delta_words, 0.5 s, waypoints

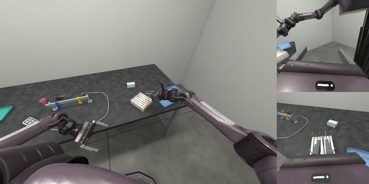R 72 488 508, -66 47 59, 66 0 75, 16. L -193 512 194, 97 7 -23, -24 23 -94, 110. Camera 631, 0 68 73, 100 0 0

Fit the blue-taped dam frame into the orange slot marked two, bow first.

R left 2 down 9 away 1 tipnear 14 tipright 16 L right 0 tipaway 0
